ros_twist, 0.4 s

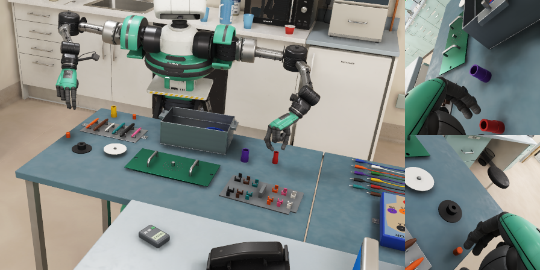R 448 -330 972, -1 0 -100, 97 26 0, 25, tips 15 27 125, 24 67 126, 6 66 125, -10 40 66, -21 39 60. L 466 486 919, 20 7 -98, -38 93 -1, 29, tips 15 -24 124, 23 -68 126, 6 -69 125, -10 -40 66, -21 -39 60. Base. Camera 2094 465 1750, -88 -14 -45, -19 98 6

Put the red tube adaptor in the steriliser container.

right_twist: {linear: {x: 0.000, y: 0.000, z: 0.000}, angular: {x: 0.00, y: 0.00, z: 0.00}}
right_gripper: {position: 0.025}
right_thumb: {thumb_x: 0.000, thumb_y: 0.000, thumb_z: 0.000}
right_index: {index_x: 0.000, index_y: 0.000, index_z: 0.000}
right_middle: {middle_x: 0.000, middle_y: 0.000, middle_z: 0.000}
right_ring: {ring_x: 0.000, ring_y: 0.000, ring_z: 0.000}
right_little: {little_x: 0.000, little_y: 0.000, little_z: 0.000}
left_twist: {linear: {x: 0.000, y: 0.001, z: -0.055}, angular: {x: 0.02, y: 0.01, z: 0.00}}
left_gripper: {position: 0.015}
left_thumb: {thumb_x: 0.000, thumb_y: -0.006, thumb_z: 0.000}
left_index: {index_x: 0.000, index_y: 0.017, index_z: -0.001}
left_middle: {middle_x: 0.000, middle_y: 0.014, middle_z: 0.000}
left_ring: {ring_x: 0.000, ring_y: 0.000, ring_z: 0.000}
left_little: {little_x: 0.000, little_y: 0.000, little_z: 0.000}
cmd_vel: {linear: {x: 0.000, y: 0.000}, angular: {z: 0.000}}
